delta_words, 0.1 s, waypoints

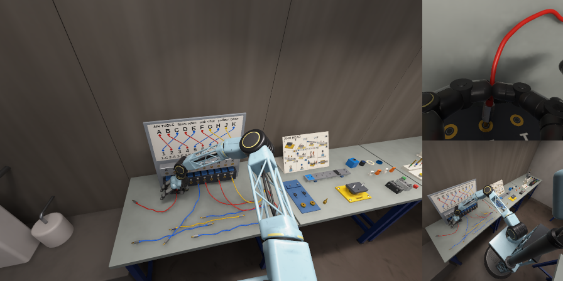R -236 949 711, -26 96 3, -94 -25 -24, 0, tips 0 -12 159, 30 95 176, 0 8 160, -30 95 176. Base. Head -9 36. Camera 1009, 0 58 81, 100 0 0

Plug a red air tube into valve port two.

R right 1 away 2 tipaway 0 open 1t500518487i500500500m500474482r500501499 B500500500 E499500
